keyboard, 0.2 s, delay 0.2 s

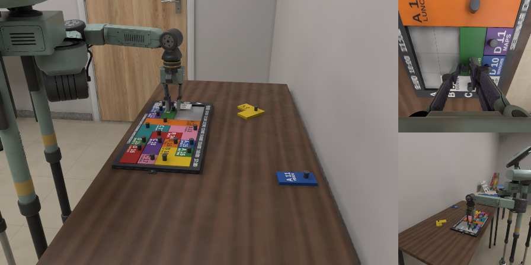R -94 477 1197, 0 100 0, -100 0 9, 24. Base. Camera 517, 0 44 90, 100 -1 0

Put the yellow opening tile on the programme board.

> r4 z3
